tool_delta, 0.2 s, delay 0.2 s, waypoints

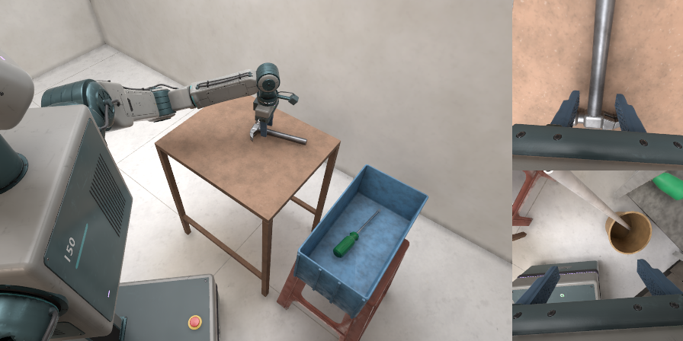R 93 919 89, 0 100 0, 10 0 -99, 110. L 31 813 880, 0 100 0, -36 0 -93, 50. Camera 1486, -1 77 64, 100 1 0

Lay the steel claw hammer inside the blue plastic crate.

R500501500 L499498518500500500500
